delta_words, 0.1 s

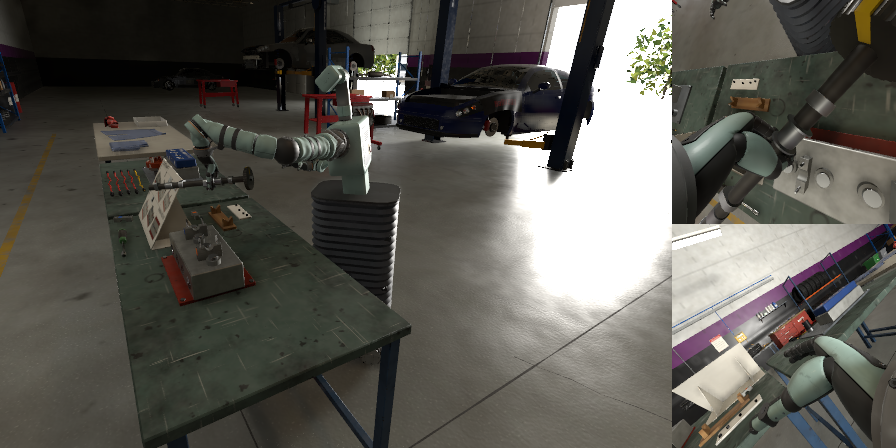R -247 516 2068, -40 6 -92, -92 -9 39, 81, tips 13 -10 103, 18 89 104, 3 90 105. L -428 385 1235, -3 89 -45, -5 -45 -89, 0, tips 11 -38 101, 17 -42 103, 2 -42 103. Base. Camera 666, 1 38 92, 100 -2 0

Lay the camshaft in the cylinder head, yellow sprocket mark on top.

R right 1 away 1 tipaway 0 L right 4 up 3 near 22 tipnear 2 cw 9t507474484i499522487m503508494 B500500500
